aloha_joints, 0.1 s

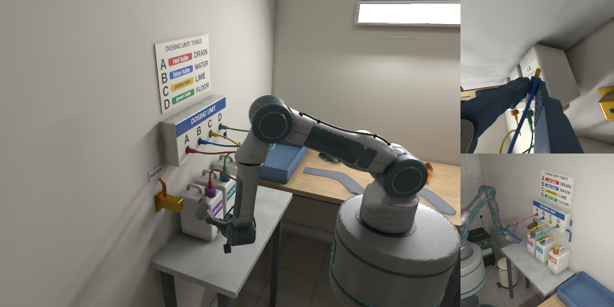R joints -29 60 114 76 -60 28, 582 69 934, 63 -61 -48, 77 40 50, 15. Torso joints 327. Base. Camera 82 971 1712, 41 -81 -43, -90 -44 -1
[-0.509, 1.047, 1.990, 1.334, -1.048, 0.489, 0.16, 0.327, 0.000, 0.000, 0.000]

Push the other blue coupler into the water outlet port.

[-0.544, 1.059, 1.920, 1.466, -1.070, 0.553, 0.00, 0.327, 0.000, 0.000, 0.000]
